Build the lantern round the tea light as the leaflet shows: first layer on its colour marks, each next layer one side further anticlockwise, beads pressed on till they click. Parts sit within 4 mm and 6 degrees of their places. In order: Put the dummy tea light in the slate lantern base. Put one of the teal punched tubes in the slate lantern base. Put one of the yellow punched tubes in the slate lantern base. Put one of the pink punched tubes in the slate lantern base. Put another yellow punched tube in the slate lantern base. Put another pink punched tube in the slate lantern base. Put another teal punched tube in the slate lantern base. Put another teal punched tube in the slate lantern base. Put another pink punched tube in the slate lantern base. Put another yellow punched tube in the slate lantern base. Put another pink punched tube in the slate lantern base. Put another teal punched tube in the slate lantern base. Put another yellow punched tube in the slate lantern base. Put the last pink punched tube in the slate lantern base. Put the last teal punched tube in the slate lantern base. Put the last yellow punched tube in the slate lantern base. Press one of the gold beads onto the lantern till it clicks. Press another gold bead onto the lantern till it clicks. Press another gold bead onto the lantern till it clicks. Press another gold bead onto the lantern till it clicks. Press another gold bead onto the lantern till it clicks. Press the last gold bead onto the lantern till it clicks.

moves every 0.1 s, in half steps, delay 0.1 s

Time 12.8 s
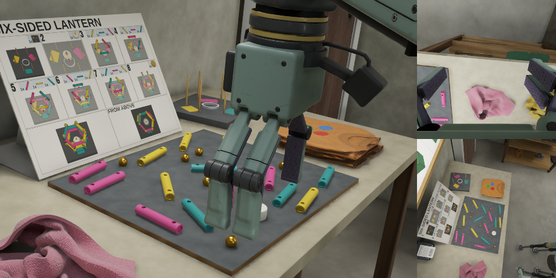C520 R518552360500600500451500413120e553513279

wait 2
B500497500
B501494501
B502491501
B502489502
B503487502
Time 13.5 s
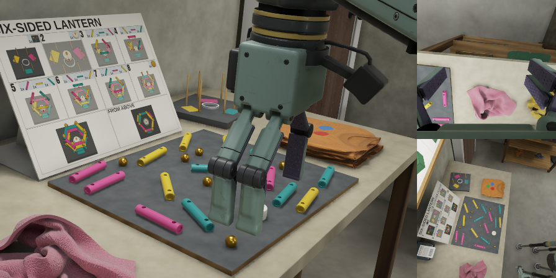C520 R519552362500600500451500413120e554513281

B503484502
B504481502
B504478503
B505476503
B505474504
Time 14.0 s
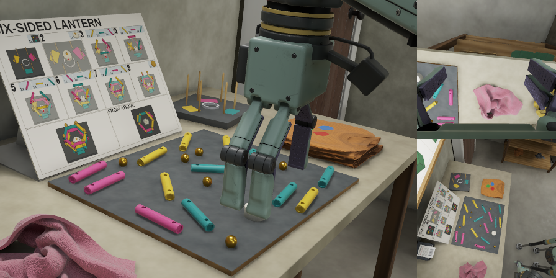C520 R522552371500600500452500413120e557513289

B505471504
B506468504
B506467504
B507466505
B507464505
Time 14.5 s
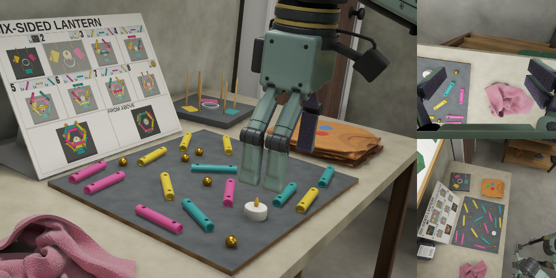C520 R526552385500600500453500412120e562513303

B507462505
B507461505
B508459506
B509457506
B508457505
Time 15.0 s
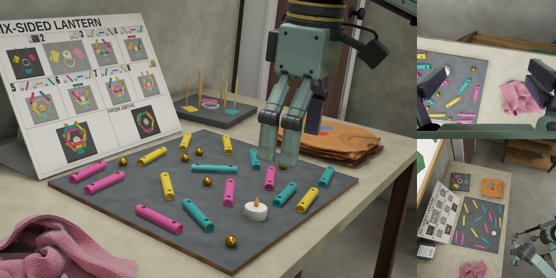C520 R532552402500600500455500411120e570513321

B508455506
B509456506
B509455506
B509454506
B509454506
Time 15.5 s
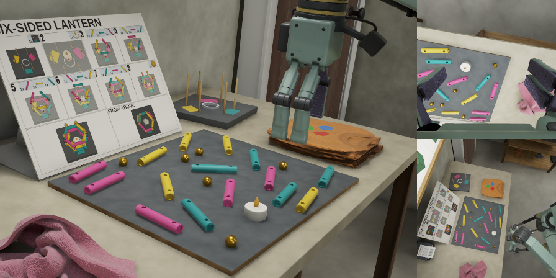C520 R538552423500600500457500410120e577513343

B509453506
B509453506
B509454507
B509455507
B509455506
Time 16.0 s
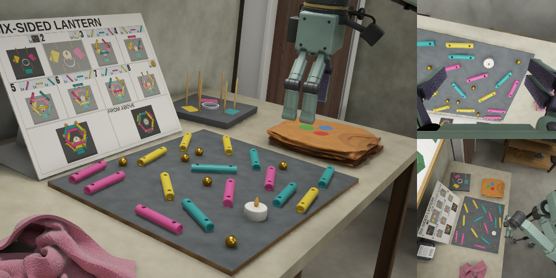C520 R544552445500600500459500409120e585513365

B509455505
B508455506
B508456506
B508458506
B508461505
